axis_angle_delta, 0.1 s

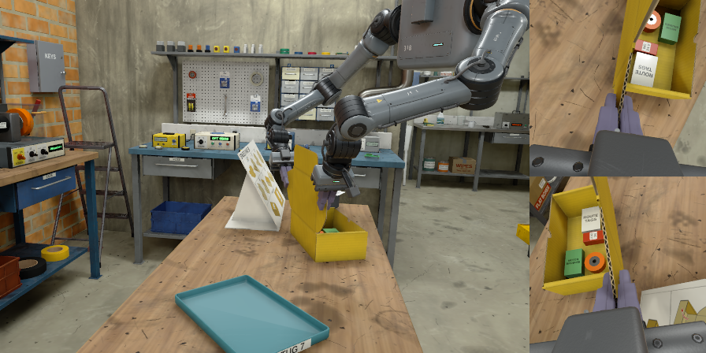R 443 -196 167, 12 76 -65, 99 -17 -2, 6. L 499 142 186, -10 -52 -85, -99 16 2, 7. Base. Camera 1071 1101 482, -38 -90 -20, -93 38 3

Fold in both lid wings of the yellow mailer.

right position: -0.4 0.2 0.0; rotation: 0.00 0.00 -1.00 4.0; gripper: 0.0
left position: -0.4 0.0 0.0; rotation: 0.00 0.00 1.00 4.0; gripper: 0.0
base: 0.0 0.0 0.0
